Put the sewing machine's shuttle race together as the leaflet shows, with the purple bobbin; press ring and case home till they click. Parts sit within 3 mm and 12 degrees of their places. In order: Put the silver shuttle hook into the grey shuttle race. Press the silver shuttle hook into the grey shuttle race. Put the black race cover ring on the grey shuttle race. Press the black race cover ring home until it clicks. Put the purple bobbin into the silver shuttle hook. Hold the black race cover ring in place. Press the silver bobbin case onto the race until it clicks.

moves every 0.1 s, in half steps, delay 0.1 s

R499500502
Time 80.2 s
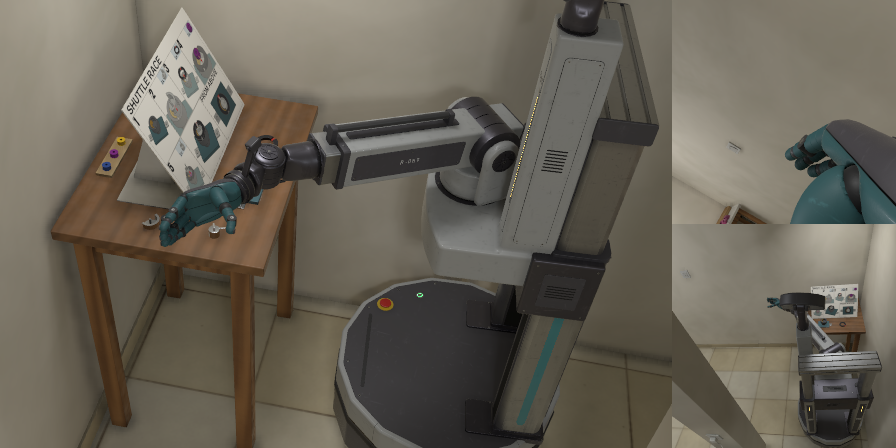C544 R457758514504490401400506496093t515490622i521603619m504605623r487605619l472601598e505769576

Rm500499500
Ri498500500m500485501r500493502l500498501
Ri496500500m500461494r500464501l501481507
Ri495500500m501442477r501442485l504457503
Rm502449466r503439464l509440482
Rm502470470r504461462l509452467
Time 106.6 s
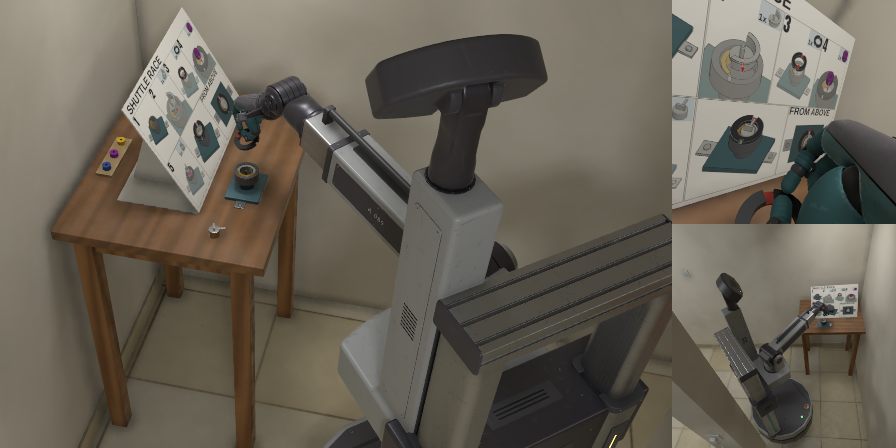C544 R465807639484599502447490584000t519538604i519557604m507532570r492529564l483531557e506765597

R492550474479456499500
R496546482483464501500
R497536489489476501500
R500524494493488502500
R501512498
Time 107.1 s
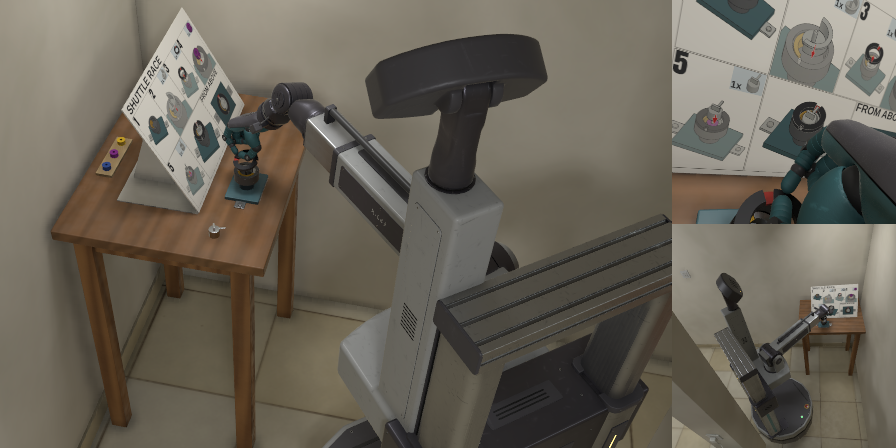C544 R463818633488598485423500564000t519538604i519557604m507532570r492529564l483531557e508771605

hold
R501500503t500506497i501494496
hold
R501502503497500501500
R501504504496500505500
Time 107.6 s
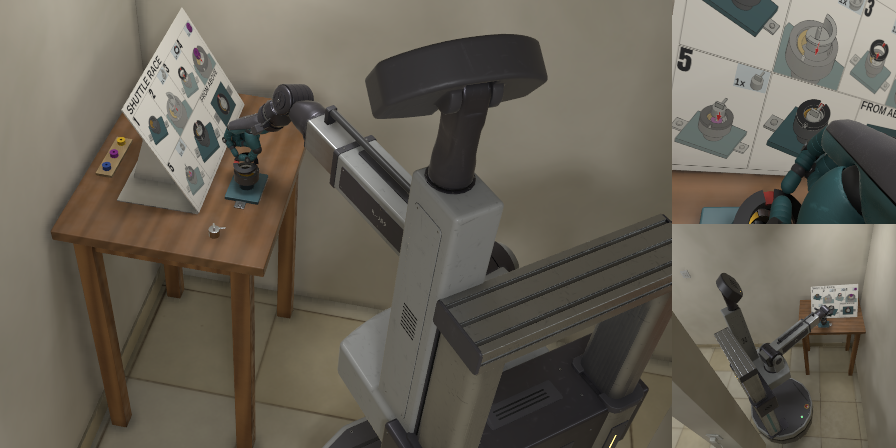C544 R463819633487598484423501564000t519537604i519557603m507532570r492529564l483531557e508773606

R503506505496500507500
R503508505496500507500
R501510504496500505500
R501510503
R501510503
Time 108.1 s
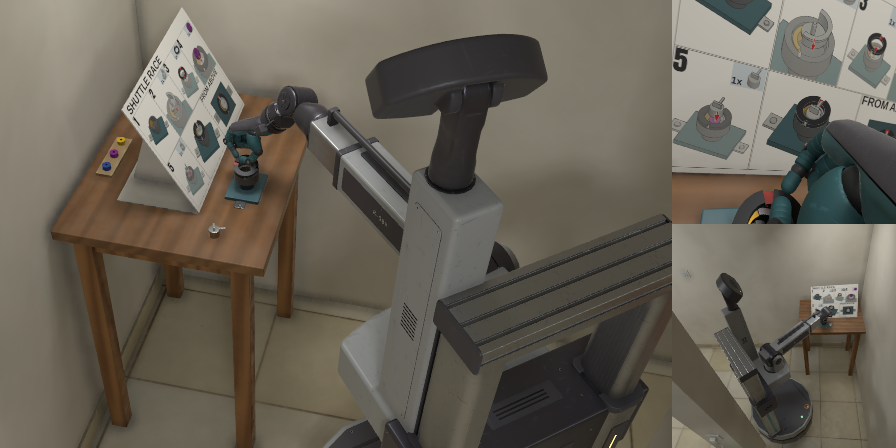C544 R463821633483596480423499564000t518537605i519556603m507532570r492529564l483531557e510775608

R501510503
R501510503
R502508501
R502506501
hold
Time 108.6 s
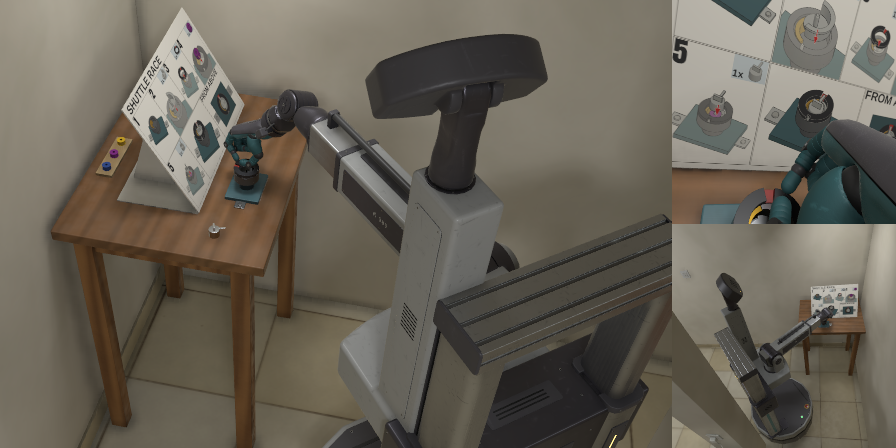C544 R463823633482596480423499564000t519537604i519556603m507532570r492529564l483531557e510777608

hold
hold
Rt500504498i501497499
R501498504t500501500i500500501r500500501
Rt500499500i500501500r500500501
R501498503501500498500r500500499
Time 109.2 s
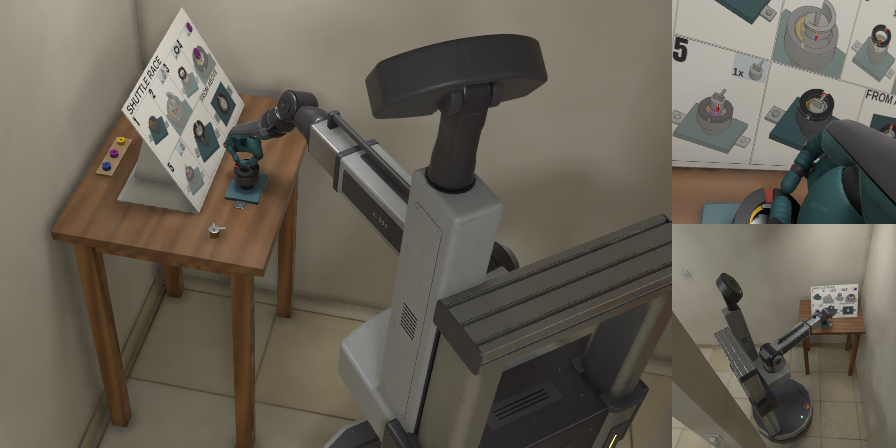C544 R463823634483596480423499564000t519537605i519557604m507532570r492529565l483531557e510777608

R502496501501500496500t500498500i500502500r500500499
R503494497504500495500t500499500i500501500m500500502r500500501l500500501
R509494492512500489500t499497500i499504501m500501508r500501507l500499505
R513496487520500484500t499494500i498507501m500502509r499501506l500500509
R513498485523500480500t499491501i498509501m500502509l500500505
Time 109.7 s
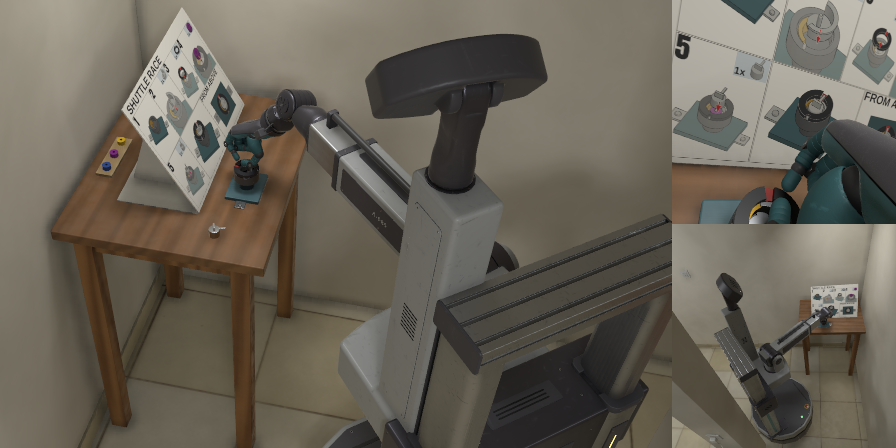C544 R465822633489598486423500564000t518534604i519560604m507533575r492529569l483531560e509775603

R513500487521500482500t499490501i499510500m500502506r499501507l500501507
R509504492513500487500t499492501i499508500m499502504r500500505l500501506
R505506497506500494500t499496499m499501503r500501504l500501506
R502504501503500497500t500498499m500501503r500501502l500501502
Rt500499499i500502501l500501502
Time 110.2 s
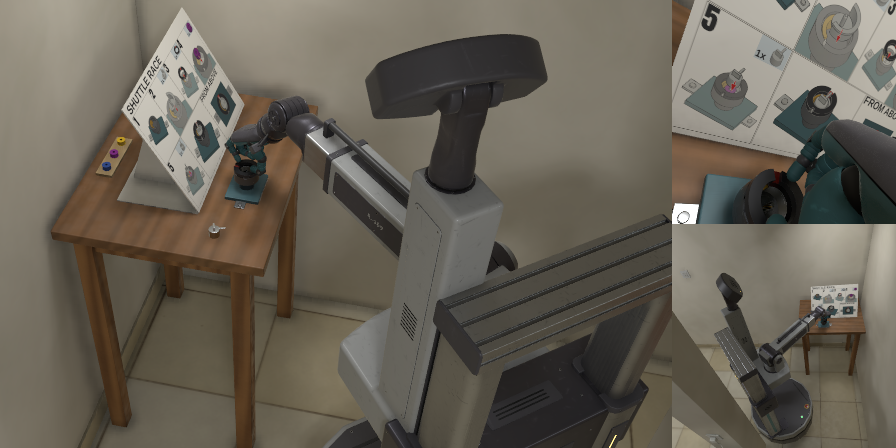C544 R467822631500600499423500564015t517523605i517571605m506536583r491530577l482531568e507775597

Rm500501502l500501502
Ri499502501m500501502
hold
Ri499503501
hold
R501508503
R501512503
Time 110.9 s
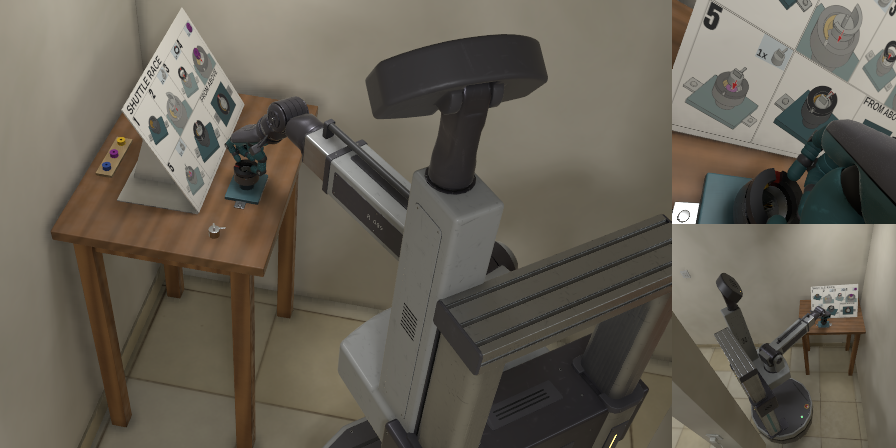C544 R468822630500600500423500564017t517522604i517572605m507537586r491531578l482532570e507775597

R501514503
R499516502i499503502
R499518502
hold
Ri499503503
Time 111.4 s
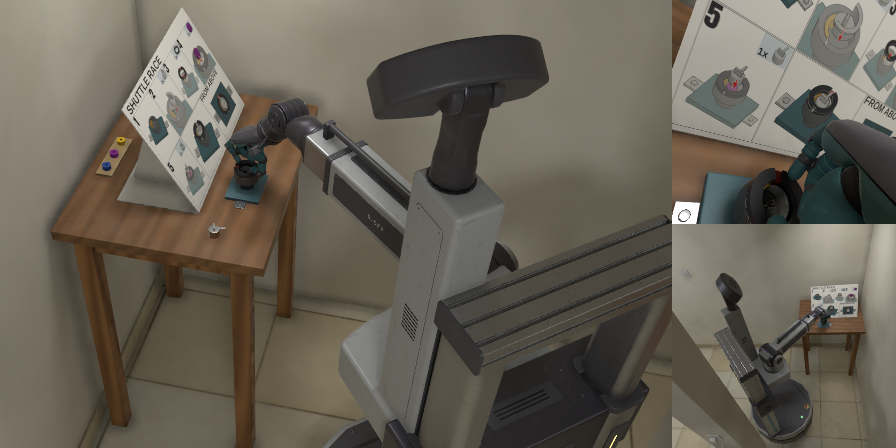C544 R468823630500600500423500564017t517523604i517572604m507537586r491531578l482532570e507775597

R501518503
Ri499503504
hold
Rt500500501i499504504
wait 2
R499504502t500496502i498509504
R501504503t500494503i498512504
R502506501i498513503
R504504501t499497501i498513503
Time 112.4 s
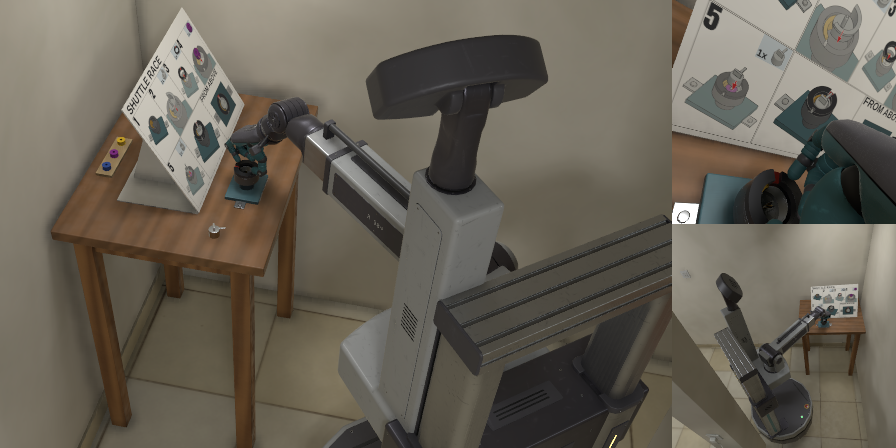C544 R468823630500600500423500564023t517520606i516578607m507537586r491531578l482532570e507775597

R506492506500502500500i500499499
R516478514502504501500i501494498
R537466527505508504500t500499500i501494497
R557458542509512505500i501497498
R573454552511516506500t500501500
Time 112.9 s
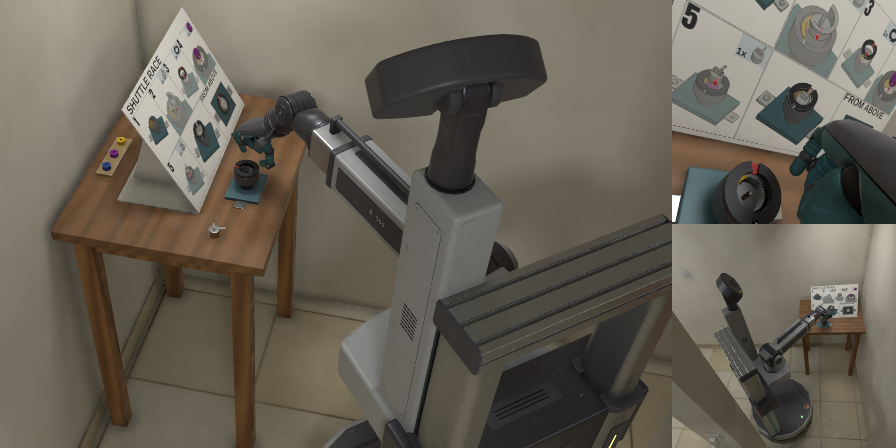C544 R475816636498600504427496568026t516517607i516579605m507537586r491531578l482532570e514770598

R582452557513520506500
R584450558515520507500
R585450556515520507500
R587448555514520509500
R588450553514522509500
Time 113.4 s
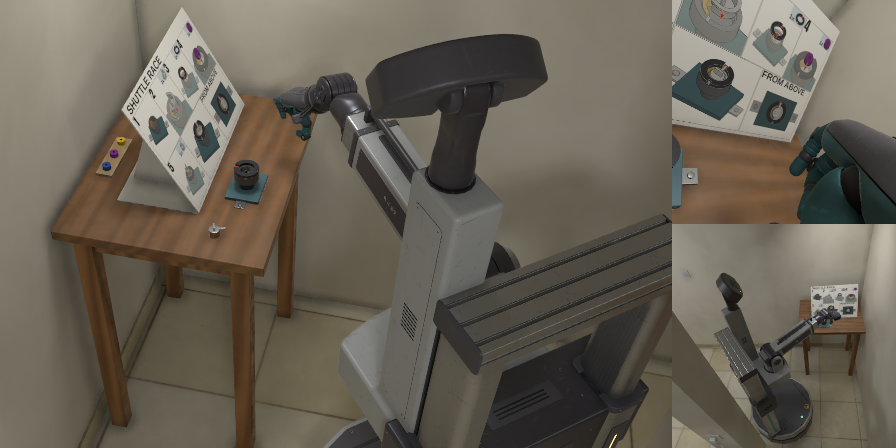C544 R495804649493599515439484578025t516518607i517578605m507537586r491531578l482532570e528764600

R590450551515522507500
R592452548513522506500
R592454546511522506500
R594456542507522504500
R597456539505520504500
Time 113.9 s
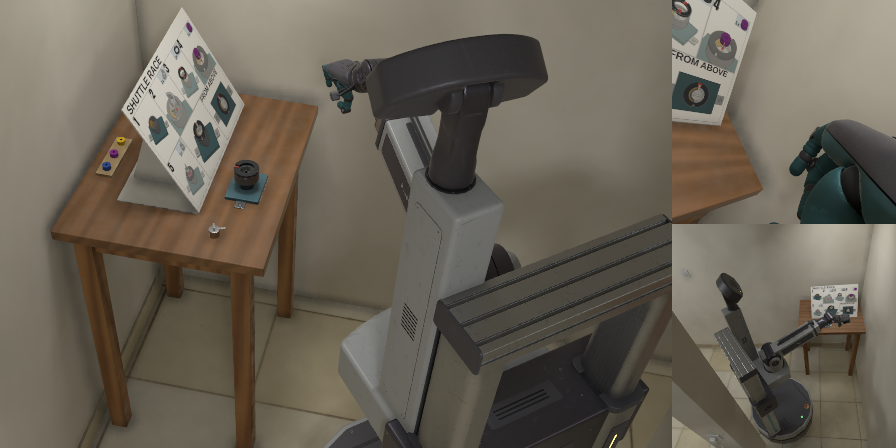C544 R521789662491596528459471586025t516518607i517578605m507537586r491531578l482532570e548756604

R600458536506520502500
R601460532504522501500
R602464530502522501500
R603464526502522501500
R606464523500522500500
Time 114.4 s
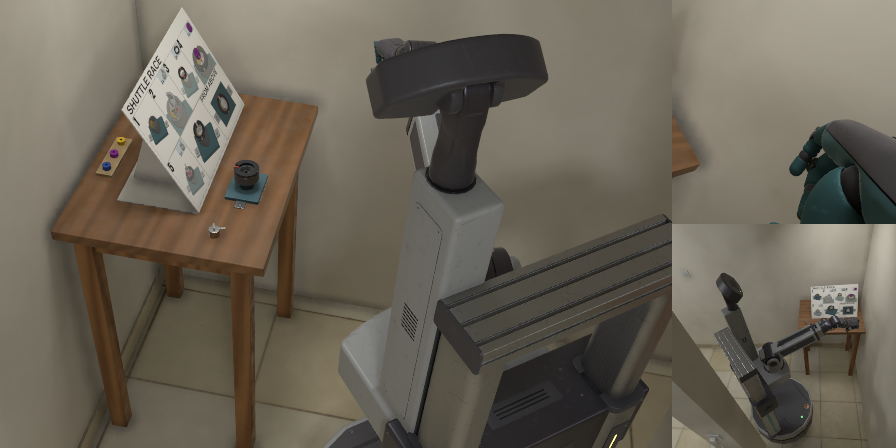C544 R549778670494595532477468592025t516518607i517578605m507537586r491531578l482532570e565749607

R606468519500522500500
R607468515501522498500
R606470510499522497500
R607470508499522497500
R608472505499522497500
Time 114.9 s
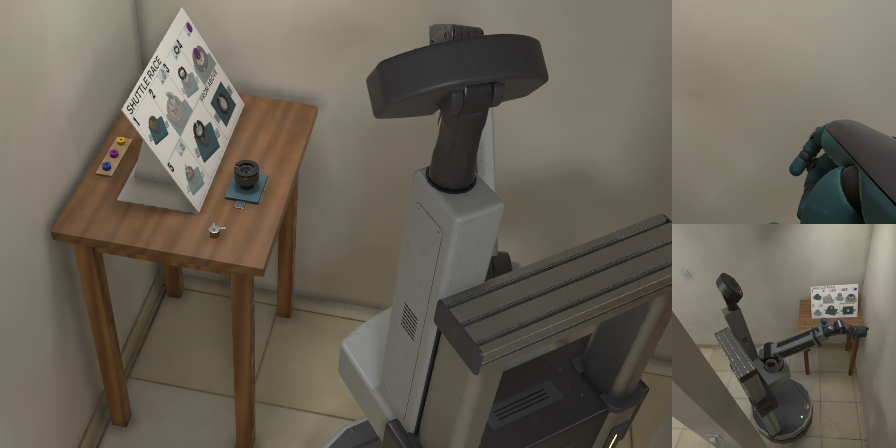C544 R578770673500595532495468595025t516518607i517578605m507537586r491531578l482532570e582741608

R608474500499522497500
R608474498499522497500
R609476494499522497500
R608476492496522499500
R609476490498522499500
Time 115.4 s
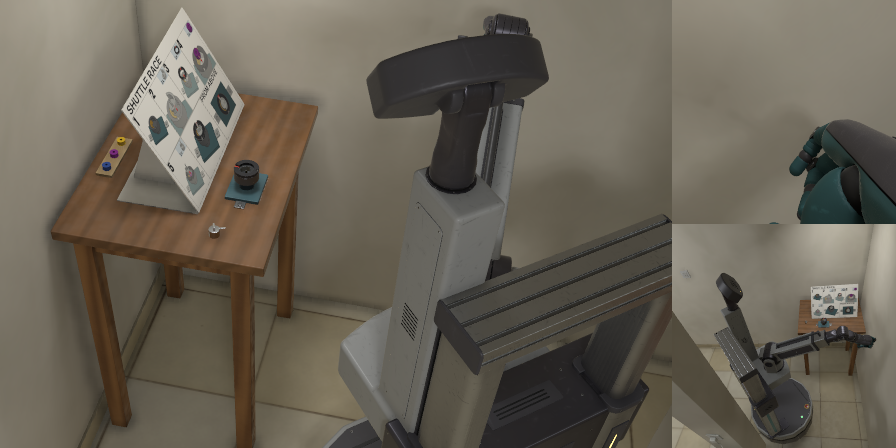C544 R607762671507595530513469594025t516518607i517578605m507537586r491531578l482532570e599735608

R608478488499522497500
R608478486499522497500
R607478483501522498500
R605478482503522499500
R599478482504522501500
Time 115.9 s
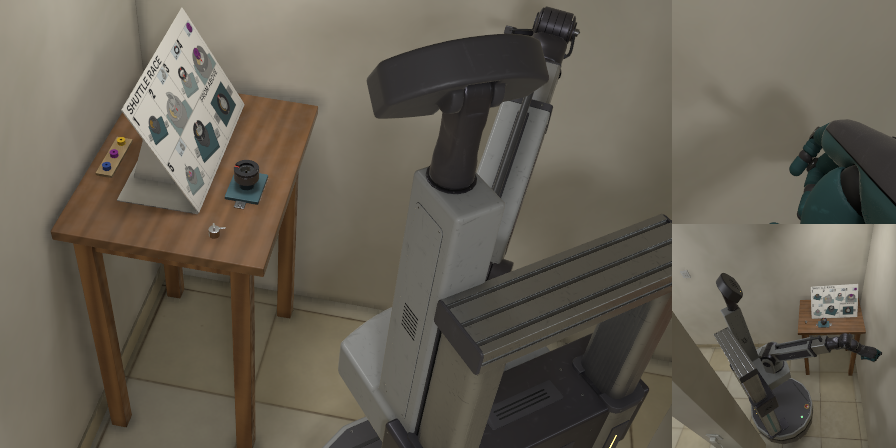C544 R637756666512595529531469590025t516518607i517578605m507537586r491531578l482532570e617729606

R588480483504520501500
R566486486502514501500
R543490491503510499500
R520496496
hold
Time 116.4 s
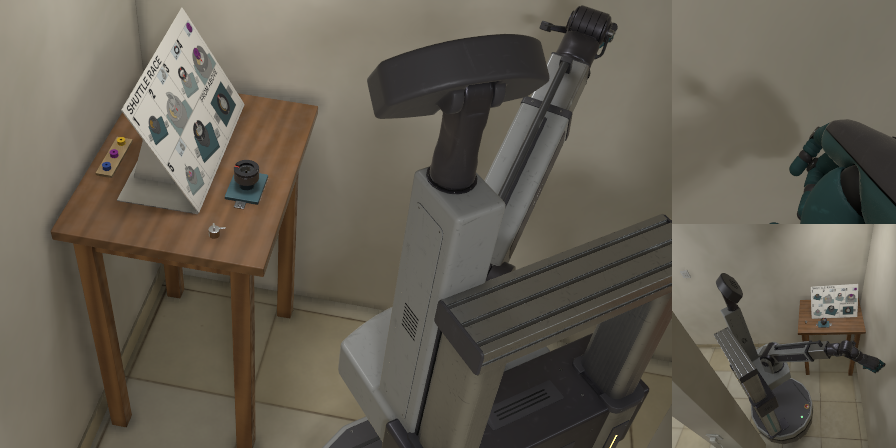C544 R652753663514594530542467585025t516518607i517578605m507537586r491531578l482532570e626727604

R499500502
hold
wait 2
R495500503
hold
R496500501
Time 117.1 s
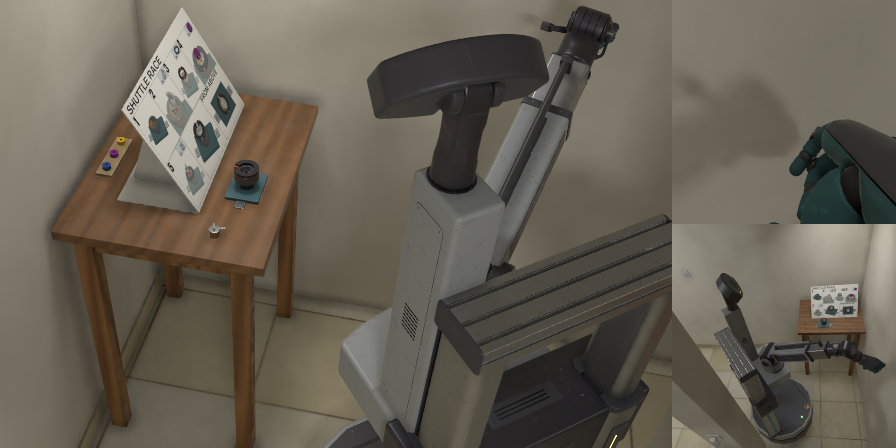C544 R652753663515594530542467584025t516518607i517578605m507537586r491531578l482532570e626727604

hold
hold
hold
B501501501
B502505503
B504512505
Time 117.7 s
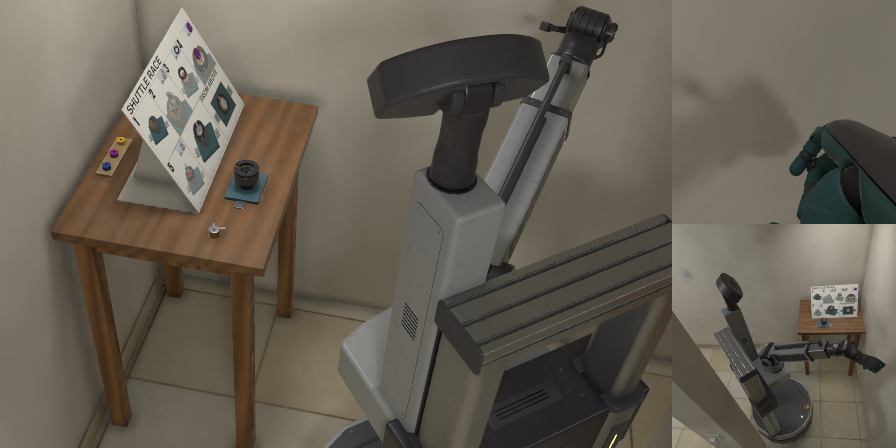C544 R652753663515594530542467585025t516518607i517578605m507537586r491531578l482532570e626727604

B507518508
B510524511
B512530514
B514535517
B516541520
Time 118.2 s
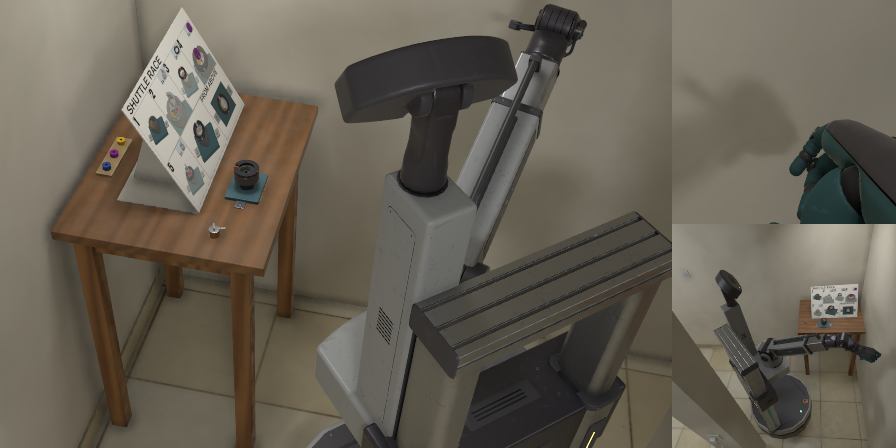C544 R629753664513594531538467586025t516518607i517578605m507537586r491531578l482532570e605727604

B518546522
B520551524
B521555526
B522558528
B524562530
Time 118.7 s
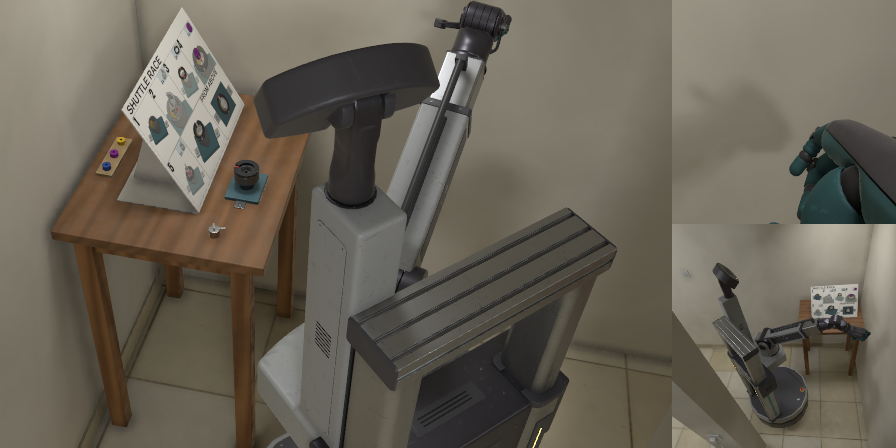C544 R584753663511594532530467590025t516518607i517578605m507537586r491531578l482532570e567727601

B525565531
B525567532
B526568532
B526570533
B527570533
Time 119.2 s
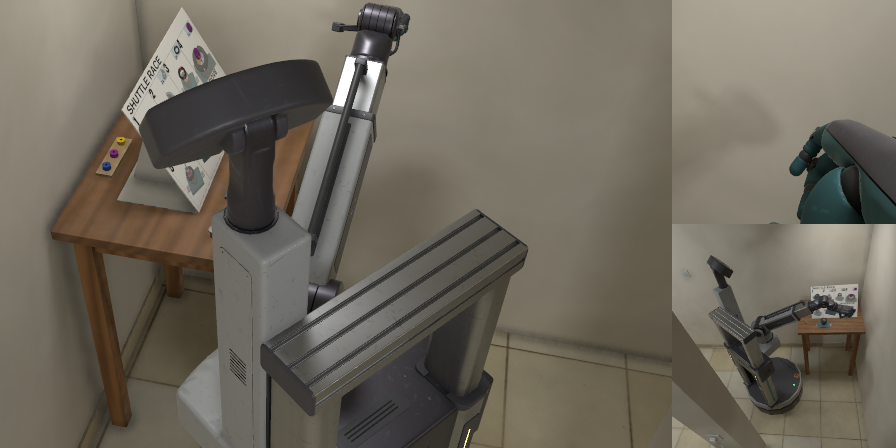C544 R527753656507594533519467592025t516518607i517578605m507537586r491531578l482532570e517727592

B527570533
B526569533
B525568533
B525566532
B525564530
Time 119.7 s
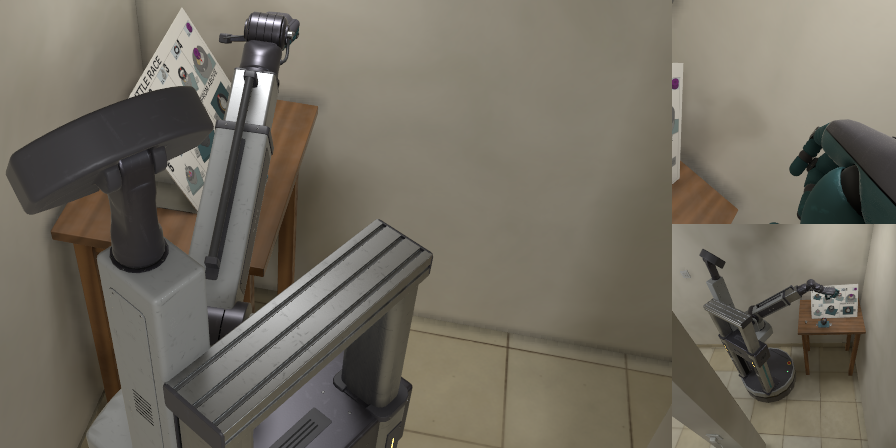C544 R470753642503594533507467594025t516518607i517578605m507537586r491531578l482532570e468727577

B523560528
B521557527
B520553526
B519548523
B517544520
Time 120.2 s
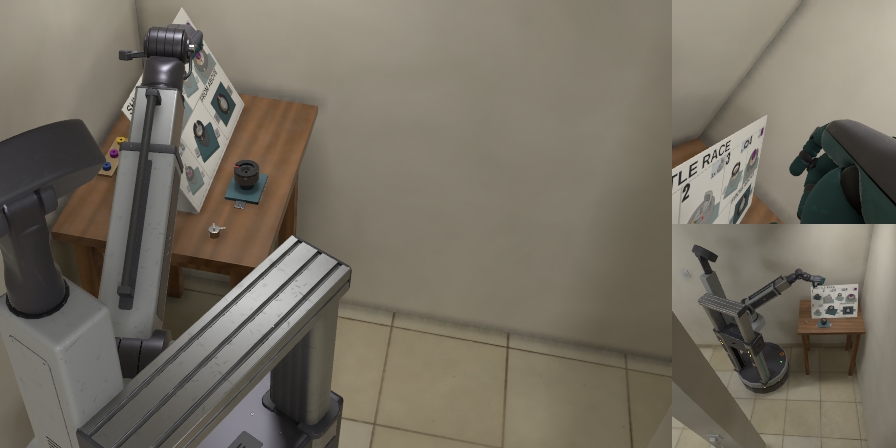C544 R429753627500594533499467594025t516518607i517578605m507537586r491531578l482532570e436727564

B515539518
B513533516
B511527513
B509521510
B506515507
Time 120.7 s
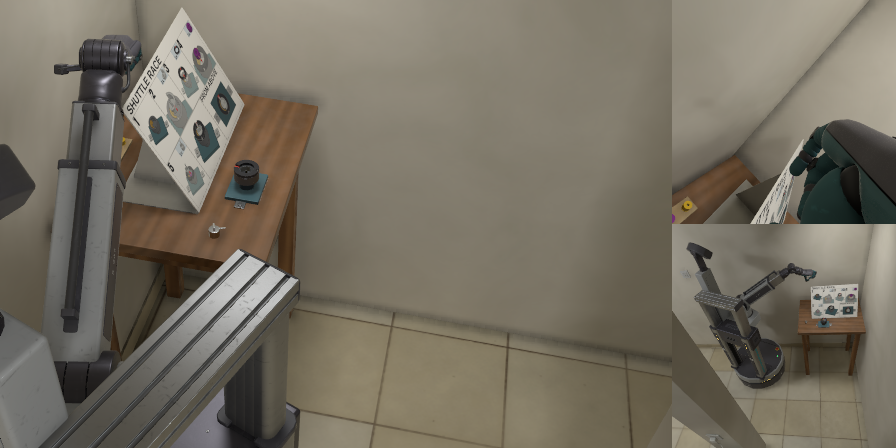C544 R402753614498594533493466594025t516518607i517578605m507537586r491531578l482532570e409727550

B503508504
hold
hold
hold
hold
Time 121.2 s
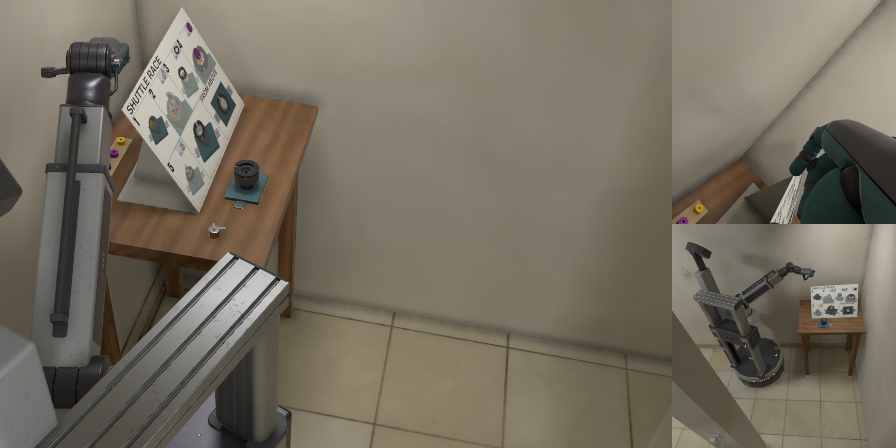C544 R399753613497594533493467594025t516518607i517578605m507537586r491531578l482532570e407727549

hold
E488500
E463500
E429500
E396500
E370500
E357500
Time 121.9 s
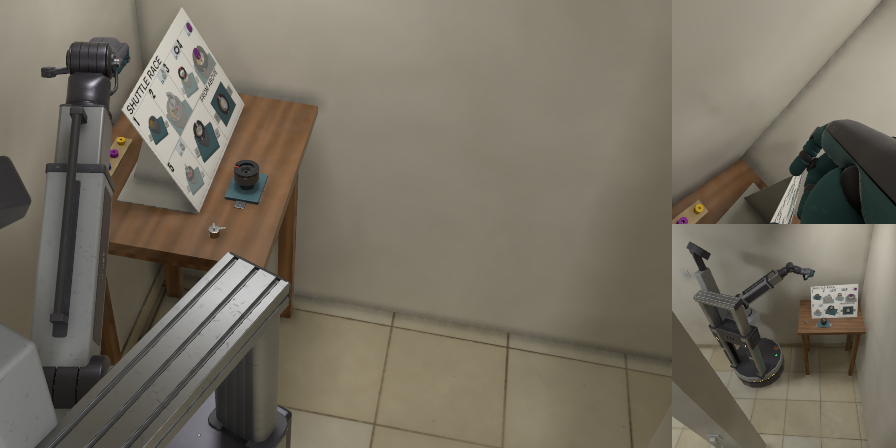C544 R399753613497594533493467594025t516518607i517578605m507537586r491531578l482532570e407727549

E356500
E369500
E394500
E429500
hold
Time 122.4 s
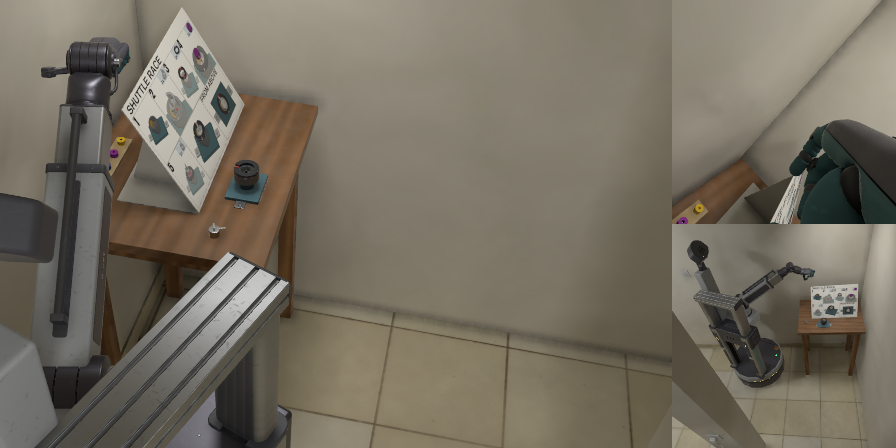C544 R399753613497594533493467594025t516518607i517578605m507537586r491531578l482532570e407727549

hold
hold
hold
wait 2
R496502501
R489516498498498498500t500503498i500496500
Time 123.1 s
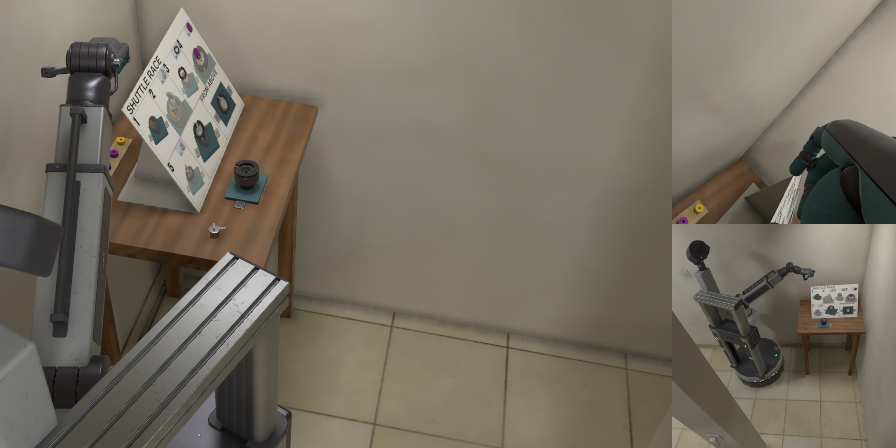C544 R399753613497594533493467594025t516518607i517578605m507537586r491531578l482532570e407727549

R481536496497494497500t501506497i501493500
R468556493497492497500t501509498i501490500
R459572489495490497500t501505499i500497499
R452584488495486497500t501510497i502490496m500498498r500499497l501500498
R448588489496486499500t500499500i500498500m500500501r500500499l500500501
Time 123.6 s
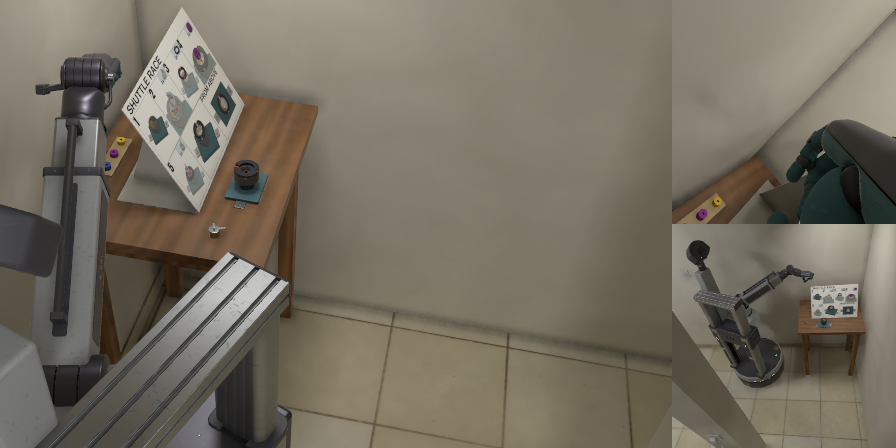C544 R392766611498595530485470594013t517526604i517570605m507537586r491531578l482532570e402739548

R451592493497486497500t500501500i500497501m500500501l500500501
R460594503499486494500r500500501
R476596520500490492500t501509497i502490496m500499497r500499497l501500498
R492596537500492490500t500499500i500500501m499500500r500499500l501500501
R504590552497494488500t500499501i499502501r500500501
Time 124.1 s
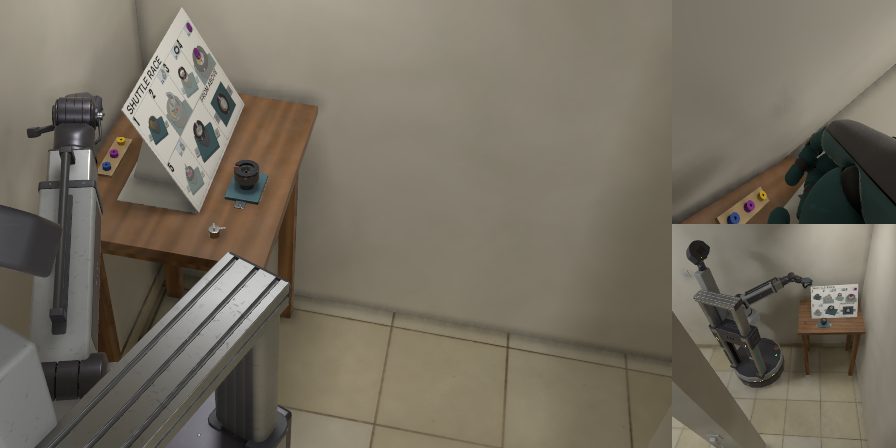C544 R383792613500596529473472592002t518532603i519562603m507536585r491531577l482532569e397759551

R510584561497496486500i499505502m500501502r500501501
R512580569496496482500
R510576572496494480500r500500499
R509570578496494480500
R508562582494494483500
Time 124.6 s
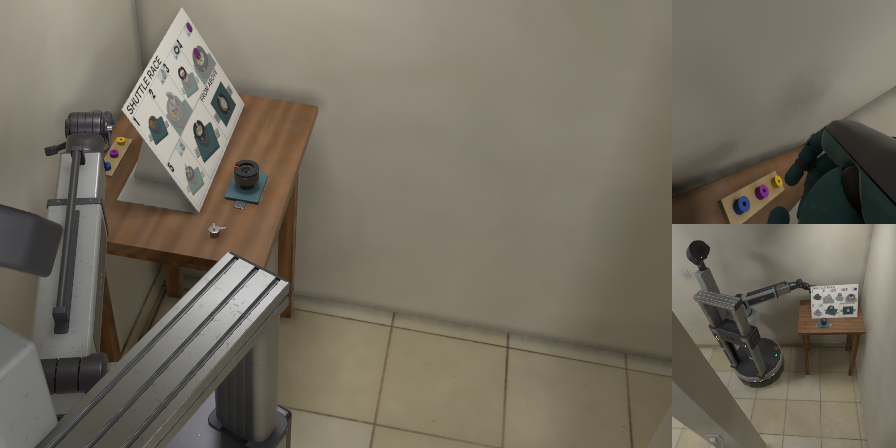C544 R386814630512596525465481592008t517529604i518566605m506537587r491532579l482532571e396774571

R508550580493496487500
R507536576494498491500
R505522560495498495500
R503512540
R501504520
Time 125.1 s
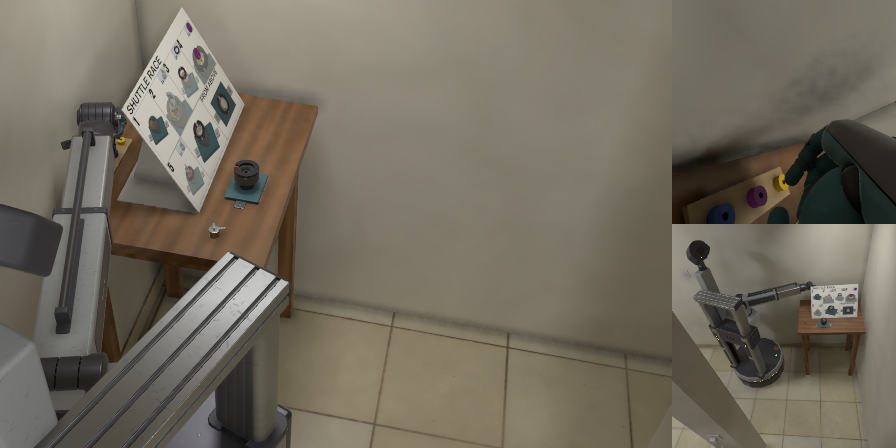C544 R388824647520596520461489591008t517529604i518566605m506537587r491531578l482532571e395779589

R499500506500500500500
hold
hold
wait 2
R498504500
R497510503
